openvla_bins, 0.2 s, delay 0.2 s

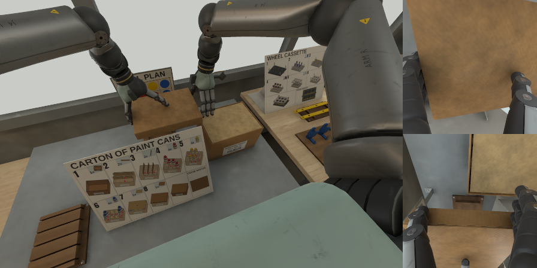R -9 -139 663, -16 65 74, 47 71 -52, 126, tips 0 -75 145, 23 74 147, 0 74 147, -23 74 147. L -212 -93 603, 21 54 81, 92 -40 3, 126, tips 0 76 145, 23 -74 147, 0 -74 146, -23 -74 146. Base. Camera 660, 0 -61 -79

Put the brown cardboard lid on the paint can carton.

128 128 128 128 128 128 254 128 128 128 128 128 128 128 128 128 128 128 128 128 128 128 128 128 128 255 128 128 128 128 128 128 128 128 128 128 128 128 128 121 128
